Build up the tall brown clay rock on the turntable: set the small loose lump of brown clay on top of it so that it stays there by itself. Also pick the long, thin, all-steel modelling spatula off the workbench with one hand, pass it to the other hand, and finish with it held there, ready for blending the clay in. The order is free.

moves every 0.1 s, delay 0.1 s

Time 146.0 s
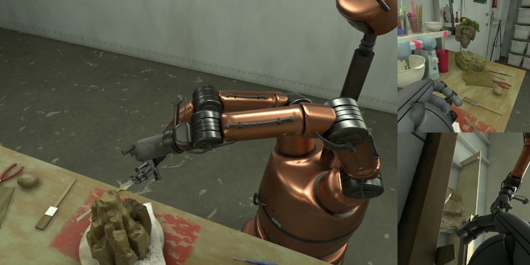C542 R445724441432499427553430452043t512512604i520567605m505567605r492534555e508682492 L463654410458564564583500555026t514487590i513434591m505463562r492466555e581628399

R499500499487500487500
R499499498487500487500
R498499498487500487500
R498500497487500488500
R498500497487500488500
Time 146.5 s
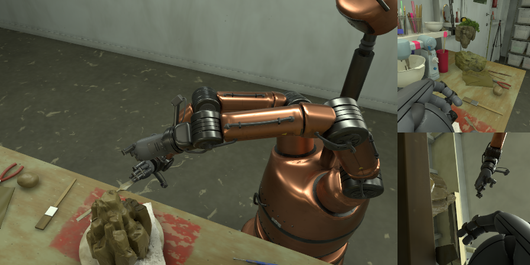C542 R444724440431498427533410472043t512512604i520567605m505567605r492534555e507686494 L463654410458564564583500555026t514487590i513434591m505463562r492466555e581628399

R498500498486501487500
R498499498486501487500
R497499497487500487500
R497500497487500487500
R498500498488500488500
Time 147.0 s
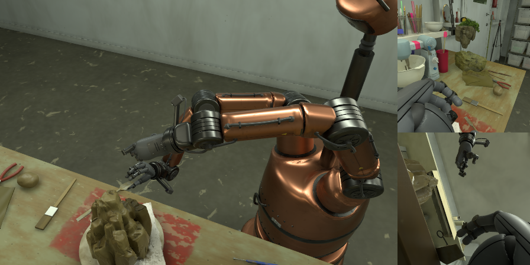C542 R443724439430496429509400496043t512512604i520567605m505567605r492534555e507689495 L463654410458564564583500555026t514487590i513434591m505463562r492466555e581628399

R499500499493500493500
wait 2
R501499500500500500500
R500499499t500506500i500495500m500495500
R499500497
R498502495
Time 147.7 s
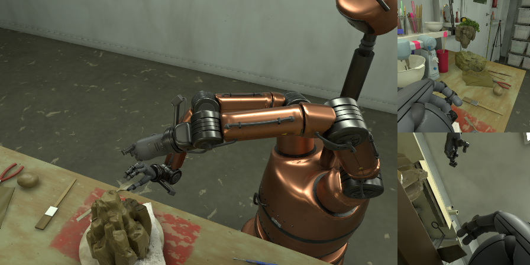C542 R442724438430496429503400502038t512514604i520565605m505564605r492534555e507689495 L463654410458564564583500555026t514487590i513434591m505463562r492466555e581628399

R498502495t500504500i500496500m500495500
R498500496t500504500i500496500m500495500
Ri500496500
Rt500504500i500496500m500495500
Rt500504500i500496500m500495500
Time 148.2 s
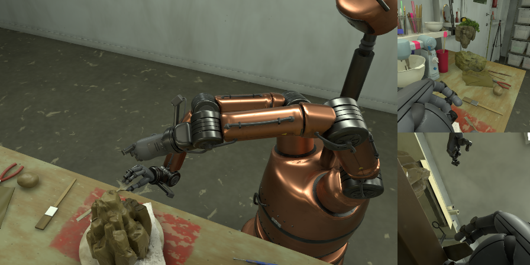C542 R442725436430496429503400502026t513520604i520559605m505557605r492534555e506690494 L463654410458564564583500555026t514487590i513434591m505463562r492466555e581628399

Rt500504500i500496500
Rt500504500i500496500m500495500
Rt500504500i500496500m500495500
Rt500504500i500496500m500495500
Rt500504500i500496500m500495500
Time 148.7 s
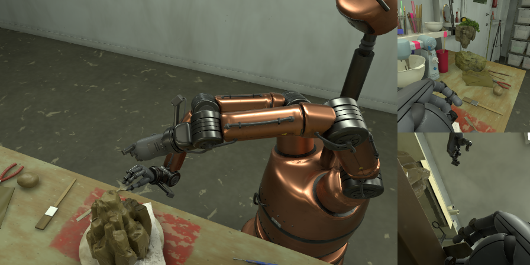C542 R442725436430496429503400502013t513525605i520553605m505550605r492534555e506690494 L463654410458564564583500555026t514487590i513434591m505463562r492466555e581628399

Rt500505500i500496500m500495500
Rt500505500i500496500m500495500
Rt500505500i500496500m500500499
Rt500505500i500496500m500501499
Rt500505500i500495500m500502500
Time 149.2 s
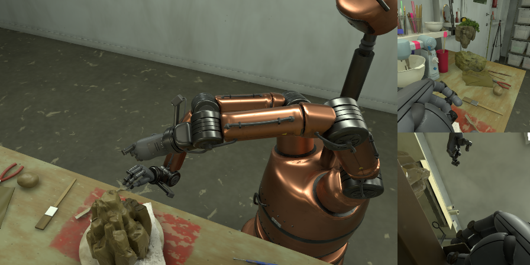C542 R442725436430496429503400502002t513532605i520547605m505546605r492534555e507690494 L463654410458564564583500555026t514487590i513434591m505463562r492466555e581628399

Ri500497500
Rt501511495i498495497m500493497r500500499
R500500500t503522489i497489495m499488494r500500497
Rt504530482i496485492m499485491
Rm499486492
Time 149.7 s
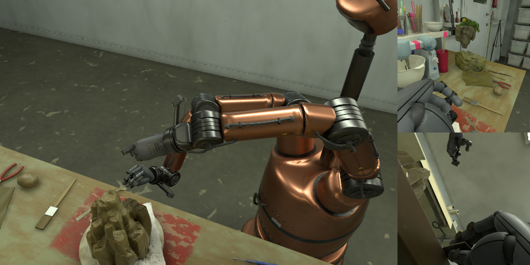C542 R441725436430496429503400502000t513535604i521546605m505546605r492534554e506690494 L463654410458564564583500555026t514487590i513434591m505463562r492466555e581628399

Rt504528484i496484492r500500498
R501494501498500501500r500500498
R501488502497500503500i498483492r500500498
R496483503496500504500
R491481505495500504500r500500498
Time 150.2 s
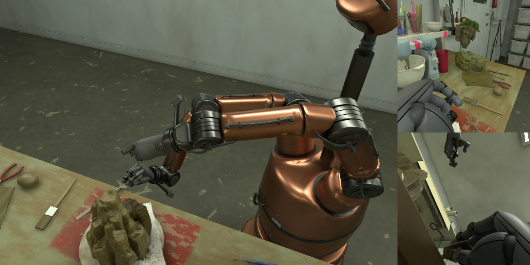C542 R442722437430493429505400505000t513536604i520546605m504545604r492534551e507690494 L463654410458564564583500555026t514487590i513434591m505463562r492466555e581628399

R485483508492500498500
R481487510490500491500
R479489511489499488500r500501498
R480490511489499487500
R480490511489499487500
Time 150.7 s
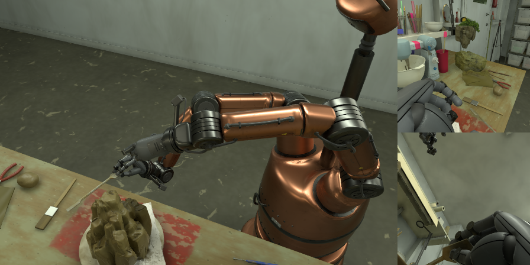C542 R432714441429489430494403522000t513536604i521546605m504546605r492535548e506689498 L463654410458564564583500555026t514487590i513434591m505463562r492466555e581628399

R481491511489499487500
R481492511489499487500r500501499
R481494512489499487500
R482496513489500488500
R482496513489500488500
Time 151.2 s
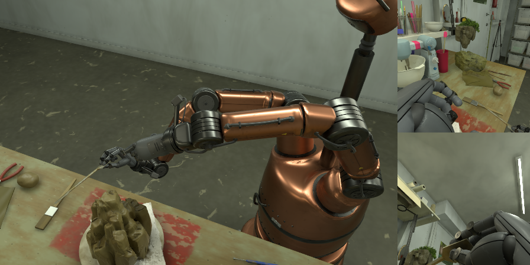C542 R421710448428492431471413541000t513536604i521546605m504546605r492536547e507687502 L463654410458564564583500555026t514487590i513434591m505463562r492466555e581628399

R482497514489499487500
R482497515489499487500
R482497515489499487500
R483497515489499488500
R482496517489499488500
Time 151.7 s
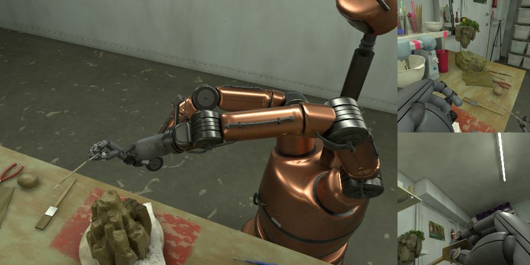C542 R411709455428495431451433556000t513536604i521546605m504546605r492536547e507685506 L463654410458564564583500555026t514487590i513434591m505463562r492466555e581628399

R482496517489499487500
R483496516489499487500
R483497516489499487500t503527485i495483492
R482497516489499487500
R482496516489499488500
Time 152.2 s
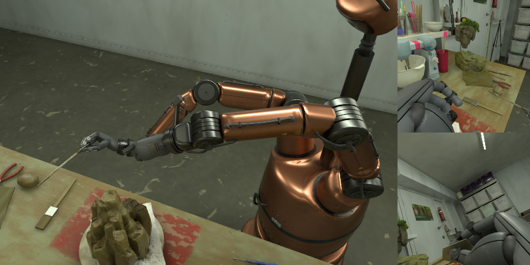C542 R402708464428498430437459566000t512536604i521545605m504546605r492536547e508683510 L463654410458564564583500555026t514487590i513434591m505463562r492466555e581628399

R481496516489499488500
R480498516489500487500
R478500516489500487500
R476501517489499487500
R475503518489499487500i495482491
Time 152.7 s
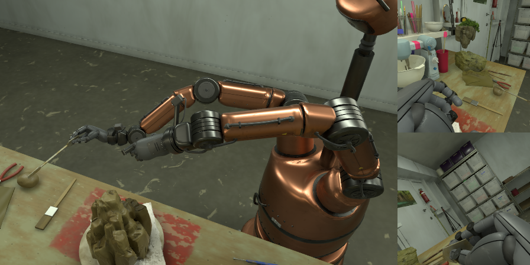C542 R390707472429500430430490571000t512536604i521545605m504546605r492536547e507686510 L463654410458564564583500555026t514487590i513434591m505463562r492466555e581628399

R477504517489499488500
R482506512490499488500
R488508510490499487500
R495511506489499487500
R501514502489499487500
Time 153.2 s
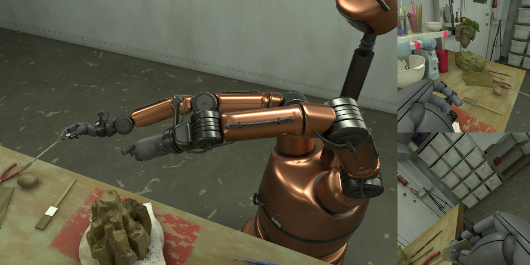C542 R380710479431503428430521568000t512536604i520545605m504546605r492536547e506697502 L463654410458564564583500555026t514487590i513434591m505463562r492466555e581628399

R504518496489499487500
R504520494490500489500
R503514496494500493500
R501505498
R501500500
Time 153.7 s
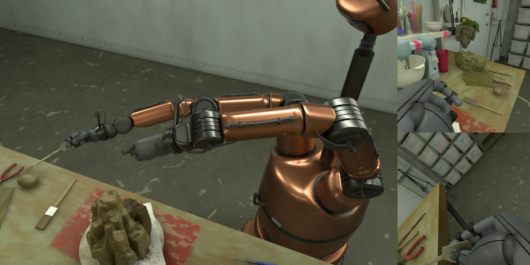C542 R382719478432504427436544563000t512536604i520545605m504546605r492536547e506698501 L463654410458564564583500555026t514487590i513434591m505463562r492466555e580628399

hold
hold
R500493501501502499500
R501487504502503498500
R502487505503504497500
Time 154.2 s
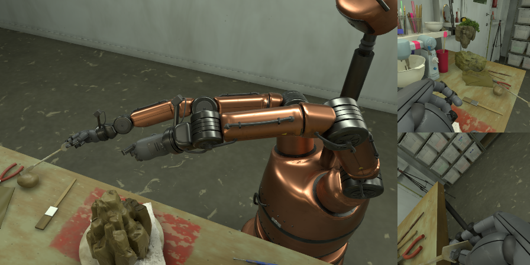C542 R382717478430505428437544564000t512536604i520545605m504546605r492536547e506693501 L463654410458564564583500555026t514487590i513434591m505463562r492466555e581628399

R501492507503505497500i495482490
R500497506503506497500
R500500504503505497500
R502504498503505498500
R504506495503505498500
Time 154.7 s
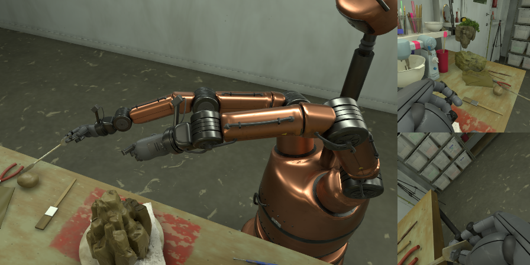C542 R382715481425512435446543572000t512536604i521544605m504546605r492536547e507687496 L463654410458564564583500555026t514487590i513434591m505463562r492466555e581628399

R506507493503505498500
R506507493503505498500
R504505495
hold
hold
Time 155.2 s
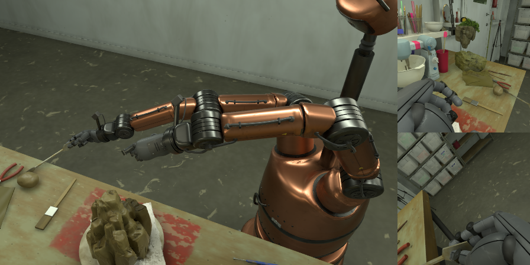C542 R384718479421517442452542577000t512536604i521544605m504546605r492536547e508684488 L463654410458564564583500555026t514487590i513434591m505463562r492466555e581628399

hold
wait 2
R500500500
Rt505527485i495482490
hold
hold
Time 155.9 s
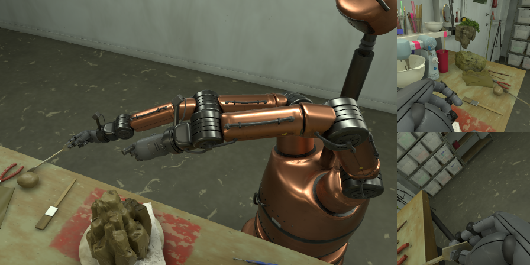C542 R384719479421517442452542577000t511535604i520544605m504546605r492536547e508684488 L463654410458564564583500555026t514487590i513434591m505463562r492466555e581628399

R496502498498495499500
R492503497496490499500i497483491
R493501504495490501500
R498499503494491503500
R501499498494492504500
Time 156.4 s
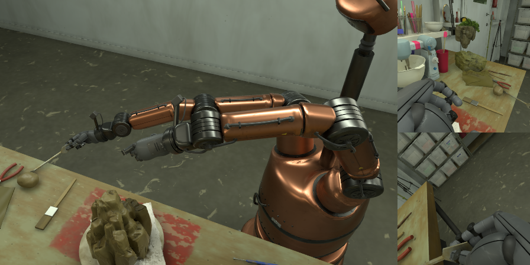C542 R382720478428514432443546568000t511535604i520544605m504546605r492536547e506695497 L463654411458564564583500555026t514487590i513434591m505463562r492466555e580628399

R502500496494492504500
R503501496494492504500t506528485i496482490
R504500496495492505500
R504499495496493504500
R504498496498494502500
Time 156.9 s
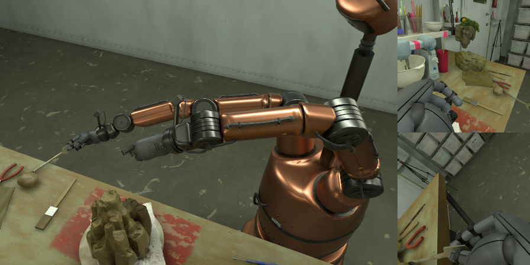C542 R384720475439501421431548555000t512534604i518544605m504545604r492536547e506700502 L463654411458564564583500555026t514487590i513434591m505463562r492466555e581628399

R504499497499495501500t505529484i497483491m500488494
R504499497500495500500
R504499496500495500500
R505498496500495500500m496490495
R505499498500495500500
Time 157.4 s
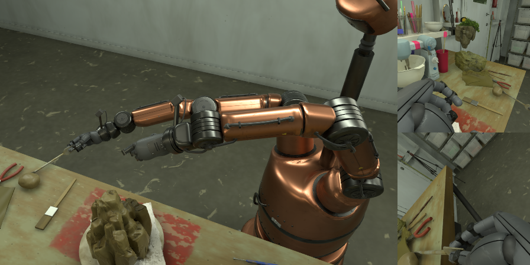C542 R386720473446500416426547548000t512534604i520543604m508546605r492536547e506700505 L463654410458564564583500555026t514487590i513434591m505463562r492466555e581628399

R505499499500495500500
R504500497499494500500t507530484m499487493
R504499497500495501500
R504500497500496501500
Rt506530483m496489494
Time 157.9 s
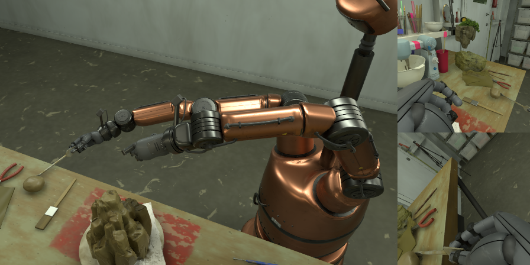C542 R388720472453500412422547541000t512534604i520543604m508546605r492536547e506701505 L463654410458564564583500555026t514487590i513434591m505463562r492466555e580628399

hold
hold
Rt508530483m500487493
R503500499497498498500
R505500499496497498500m501486492
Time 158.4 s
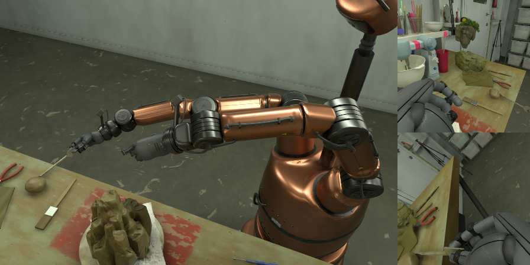C542 R388720472454499411422548540000t511534604i520543604m502545605r492536547e506702504 L463654410458564564583500555026t514487590i513434591m505463562r492466555e581628399

R505498499497496499500
R505496500499496500500
R506497498499495500500t505530483m499489494
R505498499500496500500m497490495
R505499499500496500500
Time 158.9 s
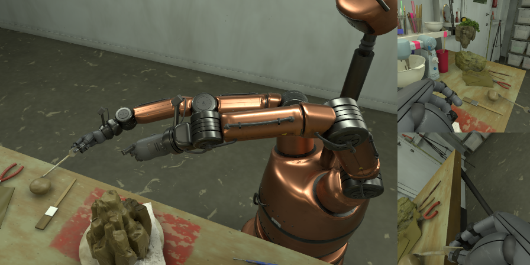C542 R391719471460496408420551532000t513534604i520543604m508545605r492536547e507701508 L463654410458564564583500555026t514487590i513434591m505463562r492466555e580628399

R505499499500496500500
R504499500500497500500t507530483m500487493
R502499500
hold
hold
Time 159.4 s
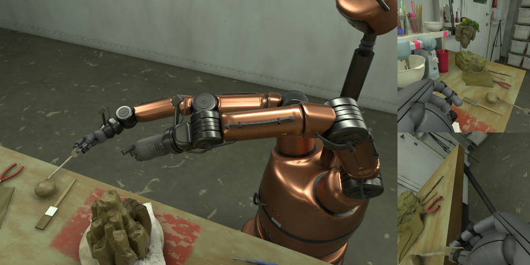C542 R392719471464497407419551529000t512534604i520543604m504546605r492536547e507700509 L463654410458564564583500555026t514487590i513434591m505463562r492466555e581628399

hold
R503499500499498500500
R505499499499496501500
R505499499500495501500
R505499499500495500500
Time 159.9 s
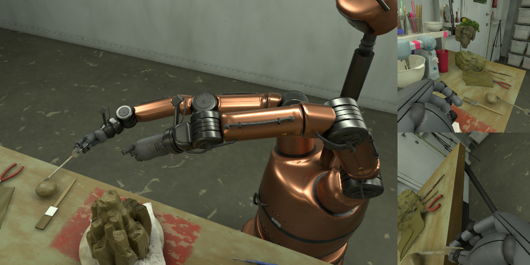C542 R394719470467496406418550526000t512534604i520543604m505546605r492536547e507701508 L463654410458564564583500555026t514487590i513434591m505463562r492466555e581628399

R506499499500495500500
R506499499500496500500
R506499500500496500500
R506499500500496500500
hold
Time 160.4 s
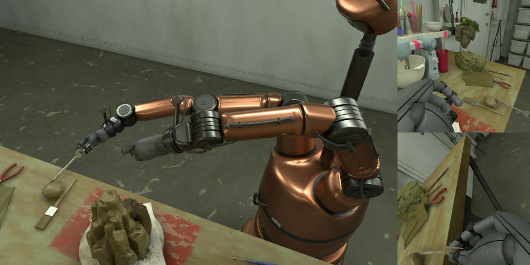C542 R396719470475497403416551520000t512534604i520543604m505546605r492536547e507701509 L463654410458564564583500555026t514487590i513434591m505463562r492466555e581628399

hold
hold
hold
R503499499500498501500
R505499499500496501500
R506499500500496500500
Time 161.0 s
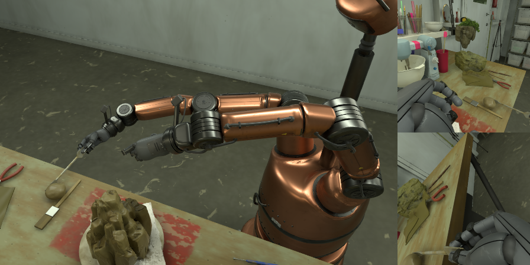C542 R398719470477497403415550518000t512534604i520543604m505546605r492536547e507702509 L463654410458564564583500555026t514487590i513434591m505463562r492466555e580628399

R506499499500496500500
R506498500499496500500
R506499499499496500500
R506499499500496500500
R505499500500497500500
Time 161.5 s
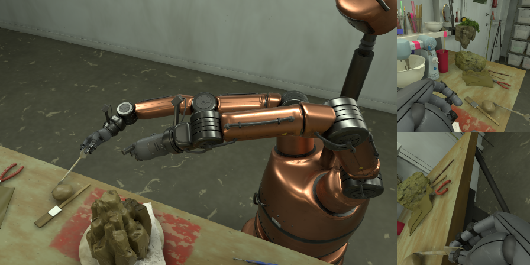C542 R400719469484497401415550513000t512534604i520543604m505546605r492536547e507702510 L463654410458564564583500555026t514487590i513434591m505463562r492466555e580628399

R504499500
hold
R501499500500499500500
hold
R501500499
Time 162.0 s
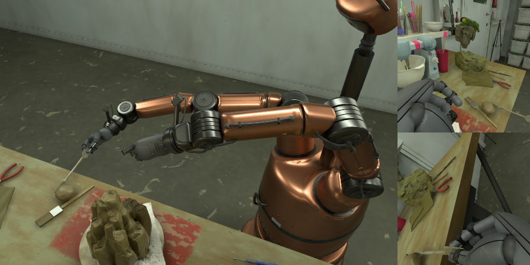C542 R401719469486497401414550511000t512534604i520543604m505546605r492536547e507702509 L463654411458564564583500555026t514487590i513434591m505463562r492466555e581628399

hold
hold
hold
R502499500
hold
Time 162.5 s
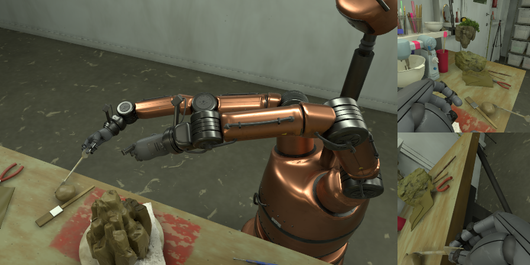C542 R401719469486497401414551511000t512534604i520543604m505546605r492536547e507701510 L463654410458564564583500555026t514487590i513434591m505463562r492466555e581628399

hold
hold
R501498499502505500500
R501497499505510499500
R502497500507512499500t507531482i496485492m499488494
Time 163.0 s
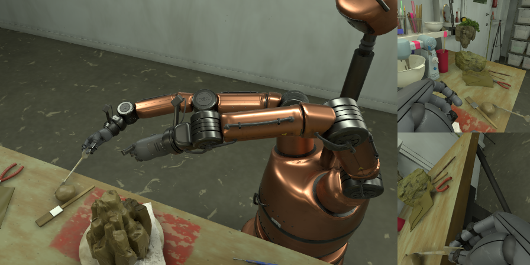C542 R401719469480500402415550517000t512534604i520543604m505545605r492536547e509695520 L463654410458564564583500555026t514487590i513434591m505463562r492466555e580628399

R501498498508513498500
R499499499509514498500
R498498500508513499500m503488493
R496495499503510500500i496483491
R494490495496505501500
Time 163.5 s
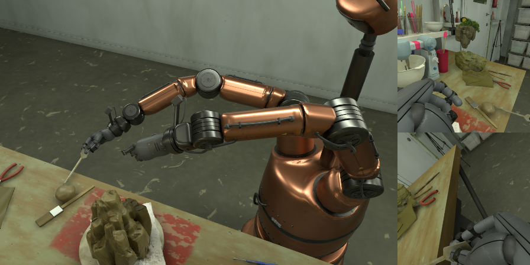C542 R400718469458513410423548543000t513535604i520545605m504545605r492536547e510681521 L463654410458564564583500555026t514487590i513434591m505463562r492466555e580628399

R494486491492503503500t505529483i496482490m499490495
R496484488491505503500
R499487489494504502500m497491495
R500494494498502501500
hold
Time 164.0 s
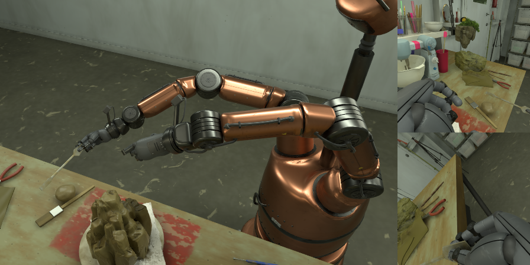C542 R398712465451502413425550543000t514535604i519545605m507545605r492536547e510681519 L463654410458564564583500555026t514487590i513434591m505463562r492466555e581628399

hold
R501499500
hold
R502497499501500502500
R505489497505501507500
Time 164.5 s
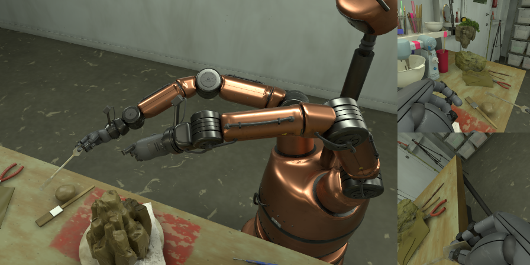C542 R398711465451502413425550543000t513535604i519545605m506545605r492536547e510681520 L463654410458564564583500555026t514487590i513434591m505463562r492466555e581628399

R509482495510502512500
R512479494512503514500
R513481493512503515500t505529484i497482491m498489495
R513486492511503514500
R514489491511503514500
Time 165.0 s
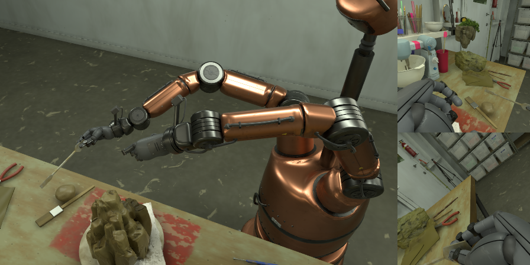C542 R403703462446506416419523554000t513535604i519545605m506545605r492536547e512676524 L463654410458564564583500555026t514487590i513434591m505463562r492466555e580628399

R515490490511503514500
R515492489511502514500
R517493487512502515500
R518494487512503514500
R519494486511503514500
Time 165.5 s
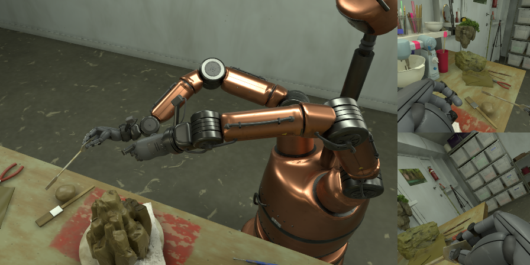C542 R411699456440509420420488559000t513536604i519546605m505545605r492536547e513673524 L463654410458564564583500555026t514487590i513434591m505463562r492466555e580628399

R518495486511503514500
R518497486511503514500
R518497486512502515500t504528484m499488493
R518499487512502514500
R518500487511503514500
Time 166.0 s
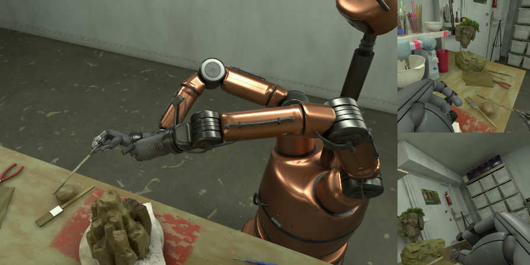C542 R421697449434509425431455556000t513536604i518546605m505545605r492536547e512672520 L463654410458564564583500555026t514487590i513434591m505463562r492466555e581628399

R519502487511503514500
R519504488511503514500
R519505488511503514500
R519507488512503514500
R518509488512502514500
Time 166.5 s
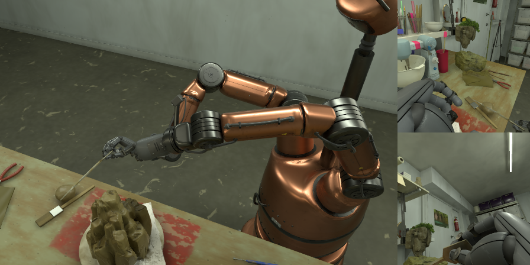C542 R431699443428506431449428547000t513536604i518546605m505545605r492536547e511674515 L463654410458564564583500555026t514487590i513434591m505463562r492466555e581628399

R517510489511502515500
R516510491511503515500
R514511492511503514500
R512512492512503514500
R511514493512503514500
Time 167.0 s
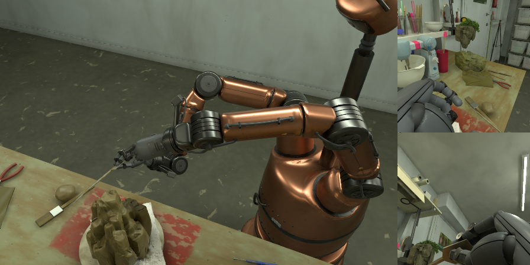C542 R439704438424501435473409531000t513536604i518546605m505545605r492536547e508679509 L463654410458564564583500555026t514487590i513434591m505463562r492466555e581628399

R510517493511503514500
R509519495511502514500
R508521495512502514500
R507522496510503512500
R504521498506502507500
